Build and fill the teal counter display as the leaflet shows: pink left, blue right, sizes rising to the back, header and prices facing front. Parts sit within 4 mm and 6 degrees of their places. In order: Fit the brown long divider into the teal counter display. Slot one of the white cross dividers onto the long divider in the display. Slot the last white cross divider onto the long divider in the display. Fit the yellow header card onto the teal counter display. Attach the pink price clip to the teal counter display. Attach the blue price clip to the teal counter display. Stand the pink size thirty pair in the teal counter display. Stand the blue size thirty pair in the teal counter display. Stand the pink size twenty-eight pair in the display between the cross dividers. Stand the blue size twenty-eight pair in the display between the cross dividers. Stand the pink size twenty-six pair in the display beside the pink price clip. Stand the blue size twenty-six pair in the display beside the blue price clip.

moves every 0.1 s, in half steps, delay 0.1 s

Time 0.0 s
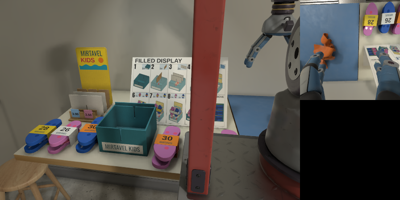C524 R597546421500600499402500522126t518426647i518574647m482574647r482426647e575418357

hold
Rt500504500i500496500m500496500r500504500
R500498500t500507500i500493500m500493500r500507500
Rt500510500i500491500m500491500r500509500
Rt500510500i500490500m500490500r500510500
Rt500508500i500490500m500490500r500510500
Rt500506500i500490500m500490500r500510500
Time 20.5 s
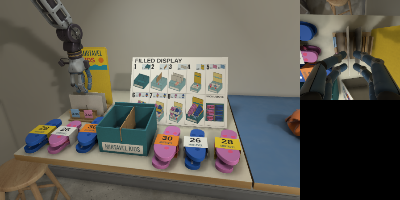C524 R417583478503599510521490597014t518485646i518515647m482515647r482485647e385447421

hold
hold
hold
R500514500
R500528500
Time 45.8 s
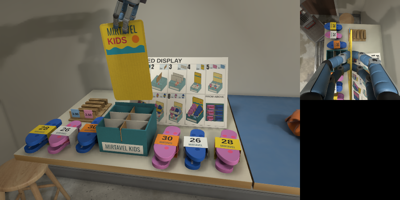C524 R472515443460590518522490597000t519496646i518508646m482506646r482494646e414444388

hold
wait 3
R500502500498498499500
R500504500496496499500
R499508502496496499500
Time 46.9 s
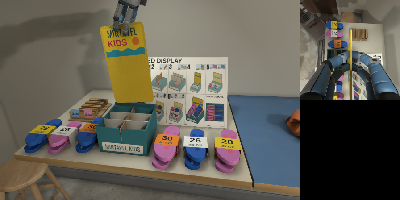C524 R471517444461591515519492598000t519496646i518508646m482506646r482494646e414445390

R503510511
R503510509
R501510503
R500512500500498500500
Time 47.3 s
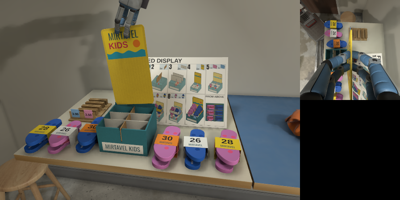C524 R472519446461591515519492598000t519496646i518509646m482506646r482494646e415447391

R500510500
R499506502500496500500
R501502503499494502500
R513506500501496504500
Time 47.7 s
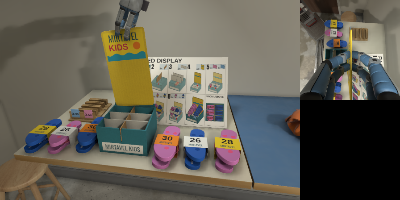C524 R472521446460591514517493598000t519496646i518509646m482506646r482494646e416448391

R525508495503498509500
R528510492503500511500
R525512494503502509500
R514508496503500505500
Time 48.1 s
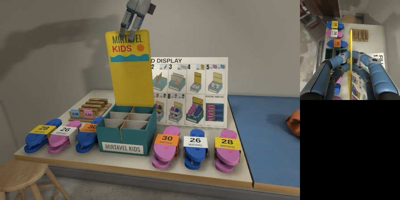C524 R476523445454588514517493598000t519496646i518509646m482506646r482494646e421455392

hold
hold
hold
R501516498500502500500
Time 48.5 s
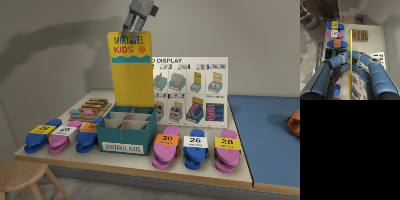C524 R477524445453587515517492598000t519496646i518509646m482506646r482494646e424457392

R501534496
R503552497501502503500
R503560499
R501568498
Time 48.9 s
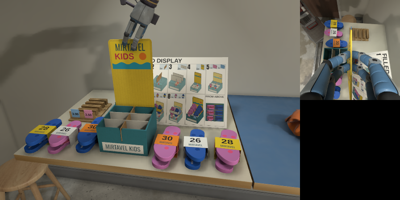C524 R478532444452586516518492598000t519496646i518508646m482506646r482494646e424459392

R500564500
R500552500
R500536500
R500524500
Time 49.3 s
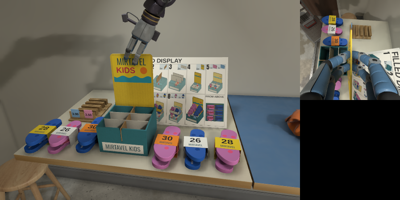C524 R478544444452586516518492598000t519496646i518508646m482506646r482494646e427463393

R500518500
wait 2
Rt500527482m500462470
hold
Rt500521487i500468480m500469479r500532479
Rt500508497i500488495m500488495r500512495
Rt500499500i500500501m500500501r500501500
Ri500501500m500501500r500499500
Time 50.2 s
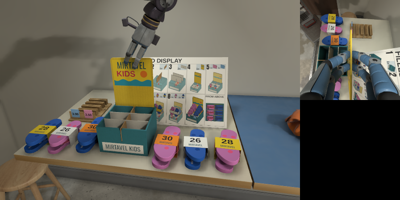C524 R478546444452586516518492598000t519495647i518509646m482507646r482493647e427464393

Rt500500499
Rt500500499i500500499m500500499r500500499
R500502500t500498499i500502499m500502499r500498499
Rt500492500i500506500m500506500r500494500
Rt500489500i500509500m500509500r500491500
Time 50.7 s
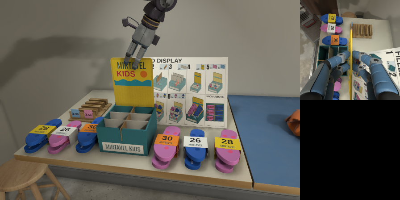C524 R478547444452586516518492598002t519493646i518511646m482509646r482491646e427464393

Rt500493500i500506500m500506500r500494500
Rt500497500i500502500
Ri500498500
Rt500500501
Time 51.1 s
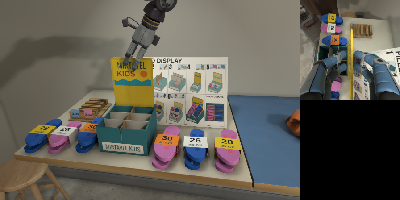C524 R478547444452586516518492598018t519484646i518519646m482516646r482484646e427464393

Rm500500501
hold
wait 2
R500480500t500498500i500502501m500501500r500498501
R497460501498500499500
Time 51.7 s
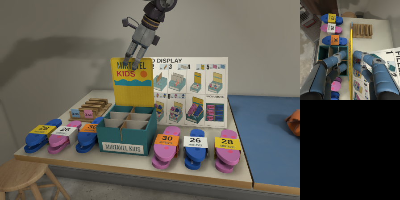C524 R478547444452586516518492598016t519484647i518516646m482516647r482484646e427464393

R488446504499500496500r500499500
R473446510498500493500
R443450519494502485500
R416462531492502480500
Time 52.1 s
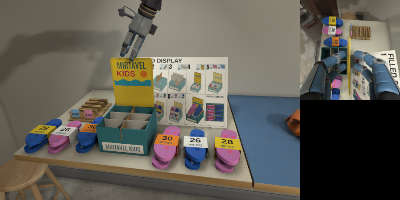C524 R475537445455588515518492598020t519482647i518518647m482517647r482482647e423457393

R398476536491502476500
R398498536492504474500
R402526535491504476500
R414554531492502479500
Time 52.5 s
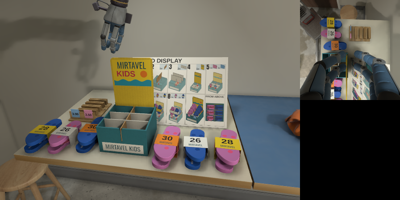C524 R456532452470595510519495598020t519482647i518518647m482517647r482482646e403438394

R431580526493500483500
R445592520496500486500
R454600519497502489500
R455600517497502489500
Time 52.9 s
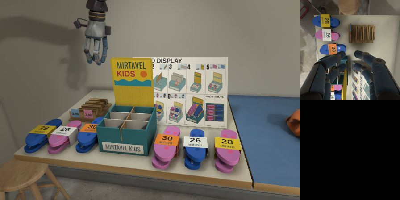C524 R441548458483598506520498598020t519482647i518518647m482517647r482482646e394435399

R455602515496502488500
R455602515496502488500
R455602517497502489500
R455602517497500491500
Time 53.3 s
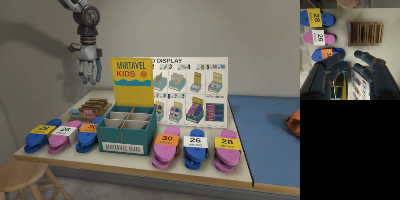C524 R432570461492600503521499598020t519482647i518518647m482517647r482482646e393441408

R460598514497500491500
R467590512499502491500
R479570508
R491550503499500497500
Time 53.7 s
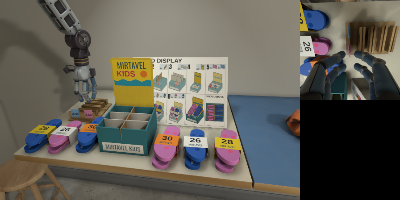C524 R423591464499600500521500598020t519482647i518518647m482517647r482482646e393450420

R497524501
hold
hold
hold
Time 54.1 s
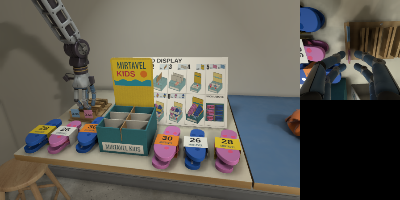C524 R422597465500600500521500598020t519482647i518518647m482517647r482482646e393455423

hold
R501514498
R503530497
R503538497
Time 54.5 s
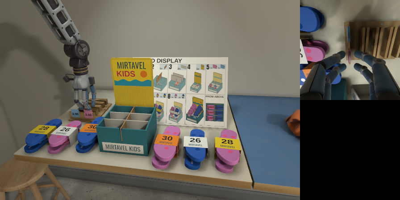C524 R422599464500600500521500598020t519482647i518518647m482517647r482482646e394455423

R501534498
R500532500
R500528500
R500516500
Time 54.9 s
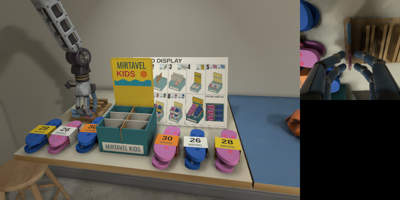C524 R423606464500600500521500598020t519482647i518518647m482517647r482482646e396461426

hold
hold
Rt500503500i500497500m500497500r500501501
Rt500506500i500494500m500494500r500505501
Rr500505500
